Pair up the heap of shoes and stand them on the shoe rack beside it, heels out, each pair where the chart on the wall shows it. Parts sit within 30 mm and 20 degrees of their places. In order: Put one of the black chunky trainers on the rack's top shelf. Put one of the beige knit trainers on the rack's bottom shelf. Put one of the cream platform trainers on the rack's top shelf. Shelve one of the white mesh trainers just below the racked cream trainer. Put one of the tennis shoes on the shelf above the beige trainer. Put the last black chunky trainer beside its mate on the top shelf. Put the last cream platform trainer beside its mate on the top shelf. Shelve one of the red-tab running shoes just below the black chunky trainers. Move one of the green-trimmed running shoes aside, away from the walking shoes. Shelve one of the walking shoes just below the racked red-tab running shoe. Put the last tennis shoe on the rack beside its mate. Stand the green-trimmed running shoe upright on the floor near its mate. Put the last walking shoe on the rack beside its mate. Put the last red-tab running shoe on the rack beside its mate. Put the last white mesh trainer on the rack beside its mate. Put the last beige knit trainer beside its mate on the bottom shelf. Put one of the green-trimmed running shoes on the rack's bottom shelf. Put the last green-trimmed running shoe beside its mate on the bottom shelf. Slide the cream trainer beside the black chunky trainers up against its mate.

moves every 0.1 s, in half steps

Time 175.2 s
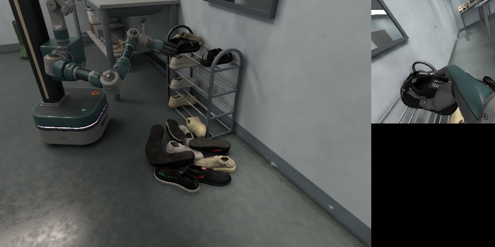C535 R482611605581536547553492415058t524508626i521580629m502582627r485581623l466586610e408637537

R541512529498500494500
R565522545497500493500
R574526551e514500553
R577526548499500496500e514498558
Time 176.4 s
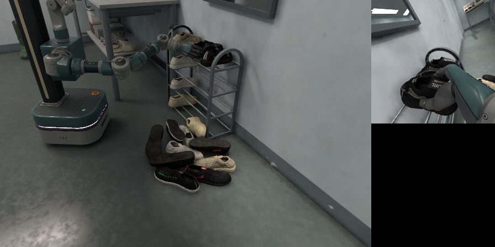C535 R522623628582535546552489416058t524508626i521580629m502582627r485581623l466586610e413631570

R511512507497500505500e499482514
R503512503e501490507
R500506500e501498504
R500498500500500500500
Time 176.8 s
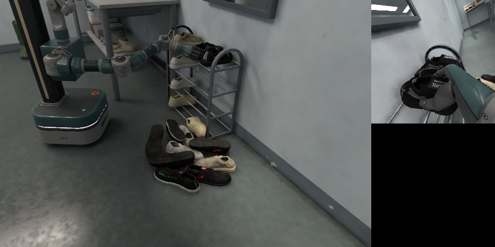C535 R523625628581538546553489416058t524508626i521580629m502582627r485581623l466586610e413629572

R497498500
hold
hold
Rt489488500i500511499m500512500r500513500l506507498
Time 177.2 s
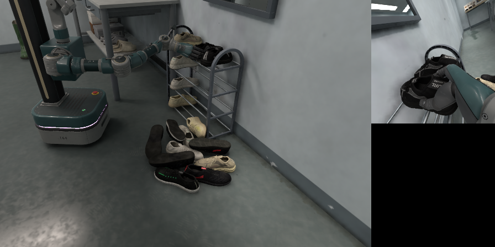C535 R523625628580538546553489416059t524507626i521580629m502582627r485581623l466587610e413629572

Rt487482497i500512498m501515499r502518499
Rt487479496m502515499r503519499l505505498
R500502500t494483495i500504499m501506499r501507499
Rt499501500i500500499m500498499r500496500
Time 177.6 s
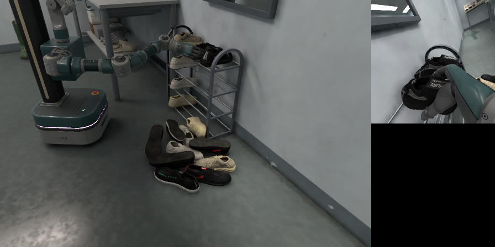C535 R523625628581538546553489416093t510487622i521591627m504597626r487599622l472593608e413629572

R498500501t501509502m500495499r500493500
Rt501510502r500494500
Rt500506501i500500499
Rr500499500
hold
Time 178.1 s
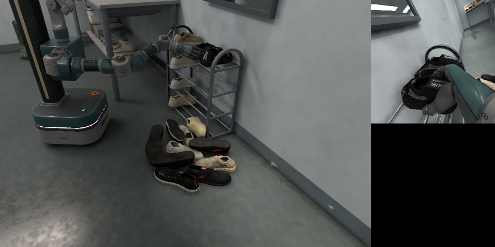C535 R523625628581538546553489416079t511497624i521590625m504593625r487591622l472593608e413629572

hold
hold
hold
R498498501
R498496501
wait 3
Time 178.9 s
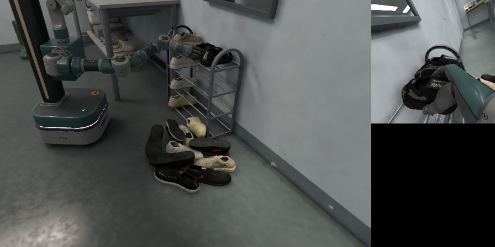C535 R523625628581538546553489416079t511497624i521590625m504593625r487591622l472593608e413629572

R472492487t504497500i500510500m500508500r500509500l500507497
R445484470t504493499i500511500m500512500r500513500l500510495
R428480455t503493499
R421480453i500505499e494506410
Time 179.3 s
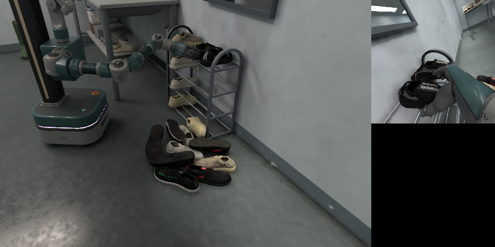C535 R513622623581537546553489416096t515491624i521601625m504603625r487603622l473600604e413631560

R413490440498500501500
R410506424496498501500
R415528414487492506500
R423544408473486509500e457516380
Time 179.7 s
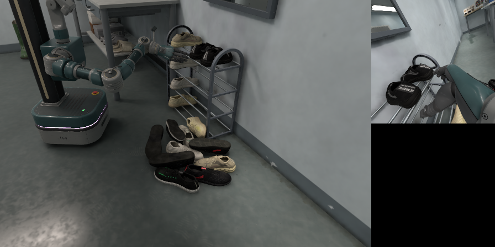C535 R493625606578542546556485418096t515489623i521604625m504604625r487604622l473601604e409635538

R430554407463482512500e446502376
R433560408457480514500e437498381
R436564408454478516500e430498392
R439566408453476515500e421494396
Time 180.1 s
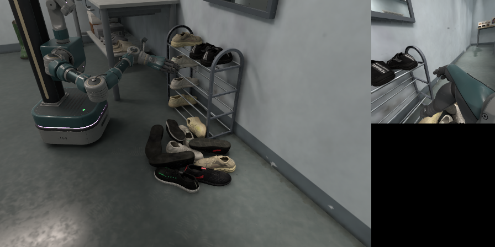C535 R479638586567563540569468435096t515489623i521604625m504604625r487604622l473601604e396635514

R441568408453476515500e417492407
R443568410453476515500e414490416
R443568410456478515500e411490425
R443568410457480514500
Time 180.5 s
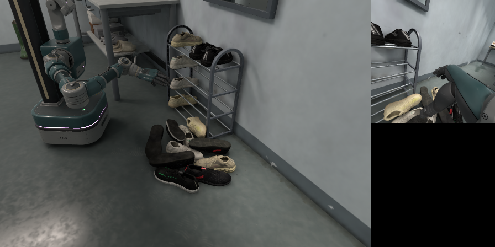C535 R466654567554580526581458459096t515489623i521604625m504604625r487604622l473601604e378633496

R443566410462482513500
R443568410466484512500
R445564413475486507500
R449558418484490505500
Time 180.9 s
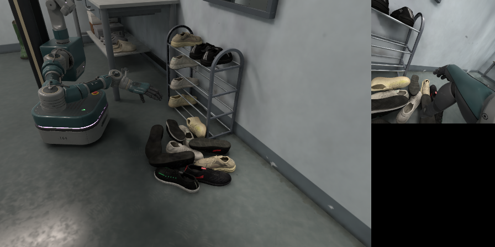C535 R454668548546588514588457478096t515489623i521604625m504604625r487604622l473601604e358633485

R454550427491496505500
R458542439
R474524465
R490508488
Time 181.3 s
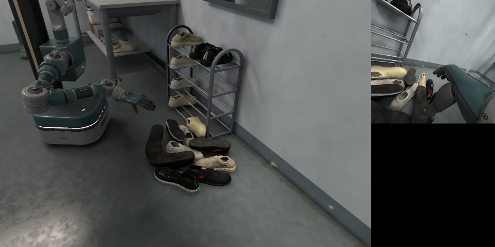C535 R447675537545589512589458480096t515489623i521604625m504604625r487604622l473601604e343631481

hold
hold
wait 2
R501498502
hold
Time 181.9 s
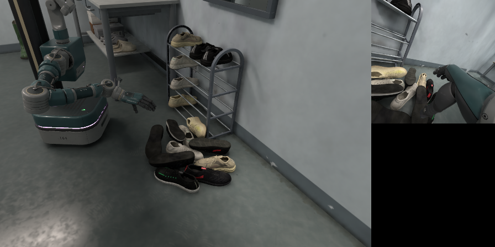C535 R447675537545589512589458480096t515489623i521604625m504604625r487604622l473601604e343631481

R501496502
hold
hold
hold
B500498502
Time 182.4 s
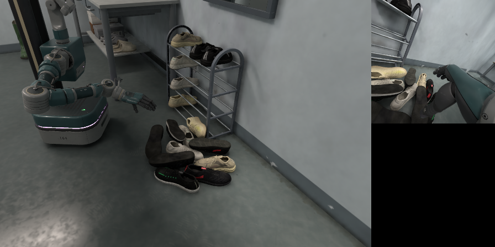C535 R447675537545589512589458480096t515489623i521604625m504604625r487604622l473601604e343631481

B499494508
R500500500 B499487516
B498480526
B498472534
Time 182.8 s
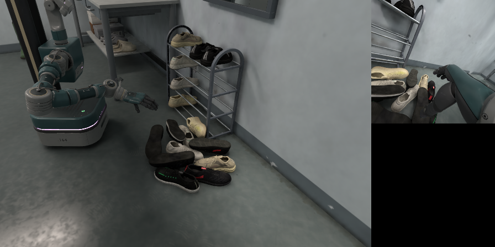C535 R450675539544589514590458485096t515489623i521604625m504604625r487604622l473601604e348631478

B498466542
B498460549
B498455556
B497450563
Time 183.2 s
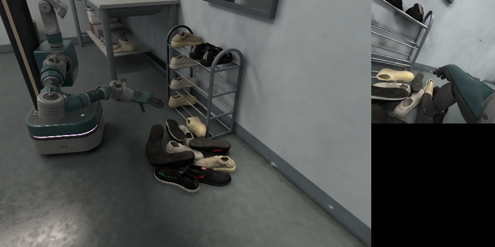C535 R458675542541589520591458498096t515489623i521604625m504604625r487604622l473601604e365631467

B497446568
B498443572
B498440575
B498438578
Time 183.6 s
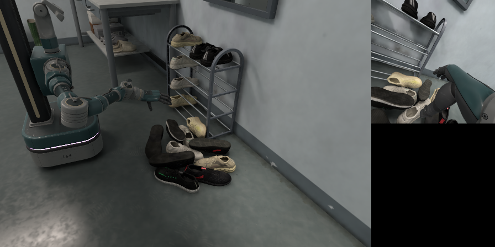C535 R467675550536589529589458518096t515489623i521604625m504604625r487604622l473601604e392631457

B498436580
B499435581
B499436580
B498437579
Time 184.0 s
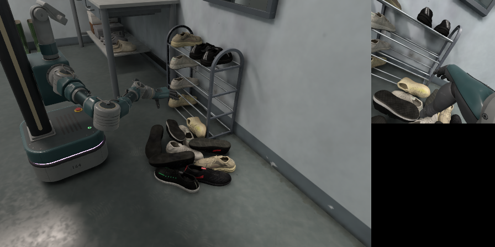C535 R476675560528589536583458538096t515489623i521604625m504604625r487604622l473601604e424631452

B498439576
B498442573
B498446569
B498450564
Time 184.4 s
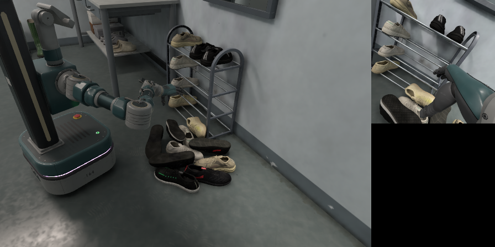C535 R482675571520589541573458555096t515489623i521604625m504604625r487604622l473601604e454631455

B498454558
B497459551
B497465544
B498471535
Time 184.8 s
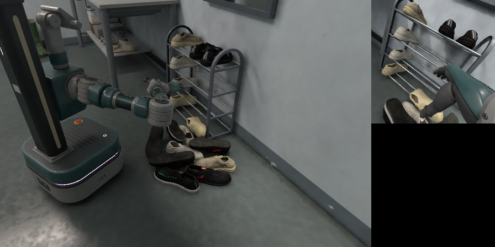C535 R484675579514589544564458564096t515489623i521604625m504604625r487604622l473601604e475631461

B499478527
B499485519
B499492511
hold
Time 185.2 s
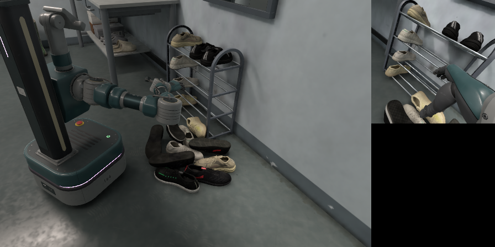C535 R485675582512589545561458568096t515489623i521604625m504604625r487604622l473601604e483631464

hold
hold
R493514472495496494500
R489532442487492487500
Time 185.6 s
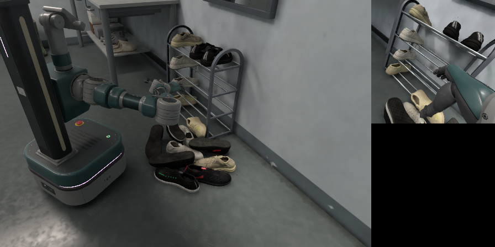C535 R484677578513590542558458570096t515489623i521604625m504604625r487604622l473601604e483631462

R493544421482490484500
R499550413481488482500
R510552410481486482500
R521554411481486482500
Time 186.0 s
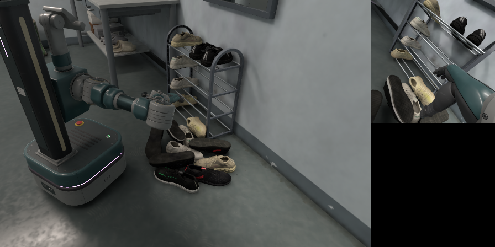C535 R484686562521592533548461579096t515489623i521604625m504604625r487604622l473601604e476627449

R530552414481488482500
R537552416481488482500
R545554419481488482500
R552554424481488482500
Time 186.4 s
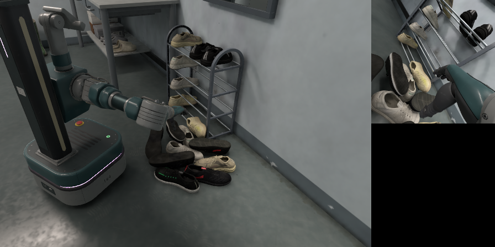C535 R494699542532593521534469588096t515489623i521604625m504604625r487604622l473601604e470621439

R557552428482488484500
R561552433482488484500
R568552437483490483500
R573552444482490481500
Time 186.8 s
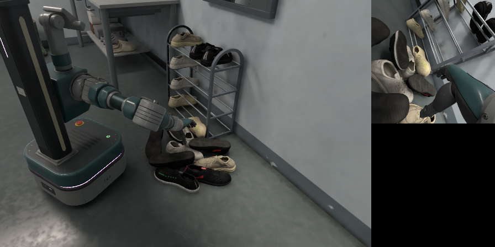C535 R508710527542590512524477594096t515489623i521604625m504604625r487604622l473601604e468620437

R579550451481488482500e509522508
R581550457481488482500
R586548466482488481500
R590546474482488481500
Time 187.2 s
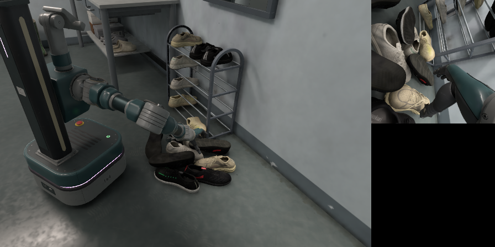C535 R526721518552585504513488598096t515489623i521604625m504604625r487604622l473601604e470625440

R590542487483488483500
R587540496483490483500
R579534506485490484500
R566528511486492486500
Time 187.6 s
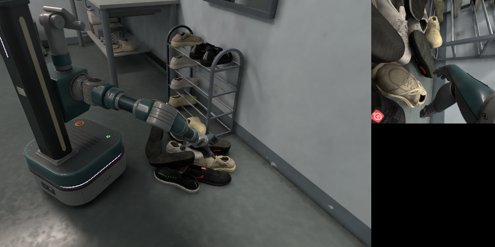C535 R544729517561579498504499600096t515489623i521604625m504604625r487604622l473601604e477630451

R538518508491494492500
hold
hold
hold
